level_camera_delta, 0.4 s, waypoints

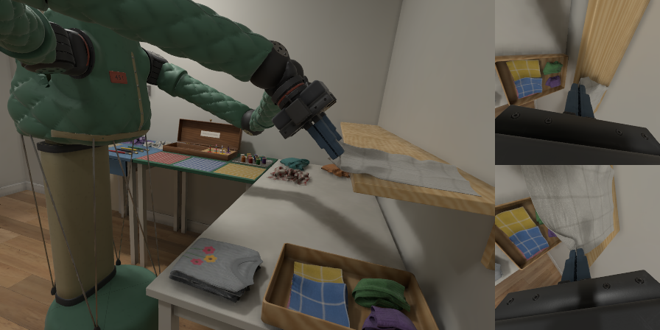R 169 84 477, 65 70 -30, 62 -72 -33, 2. L 233 85 669, 63 70 -35, 65 -72 -26, 2. Base. Camera 1213, 2 25 97, 100 -8 0

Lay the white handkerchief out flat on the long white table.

R473474643509481505499 L479475656498508509498 B500500500
